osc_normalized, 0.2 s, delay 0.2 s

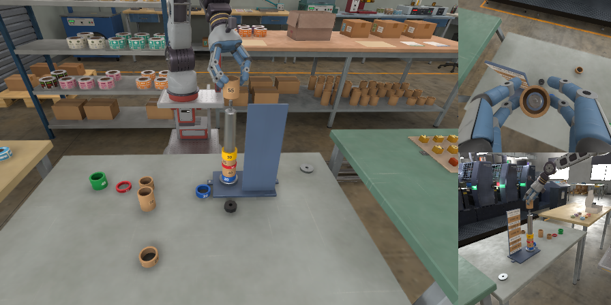R 911 222 1128, 57 20 -80, 34 -94 1, 41, tips 18 -29 147, 18 29 146, -18 30 147, -18 -30 147. Base. Camera 1618 167 1368, -82 6 -57, 5 100 2

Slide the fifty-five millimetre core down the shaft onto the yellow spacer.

[0.003, 0.006, -0.145, 0.007, -0.019, 0.014, 0.35, 0.000, 0.000, 0.000, 0.000, 0.000, 0.000, 0.000, 0.000, 0.000, 0.000, 0.011, -0.005, 0.000, 0.000, 0.000]
